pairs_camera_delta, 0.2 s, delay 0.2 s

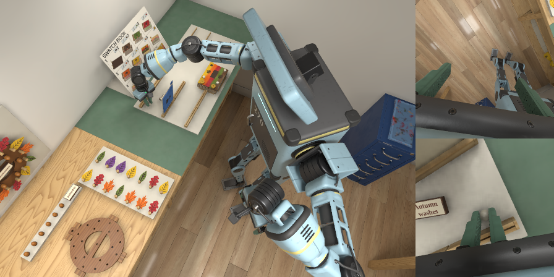R -327 -198 1531, 8 54 84, -63 68 -37, 15. L 137 240 888, -6 45 89, -29 -86 42, 110. Base. Camera 2120, 6 -45 -89

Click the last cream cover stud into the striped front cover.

R: position x=+15 y=-64 z=-28 rotation rx=-0.2 ry=-0.1 rz=+0.0 grip=-14 | L: position x=+0 y=+0 z=+0
